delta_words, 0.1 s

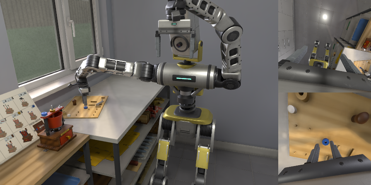R -394 569 1434, 0 100 0, -43 0 91, 35. L 125 139 808, 0 100 0, -93 0 36, 110. Base. Camera 624, -1 33 94, 100 3 0

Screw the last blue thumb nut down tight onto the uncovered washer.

R down 17 away 4 tipaway 0 L right 0 B500500500
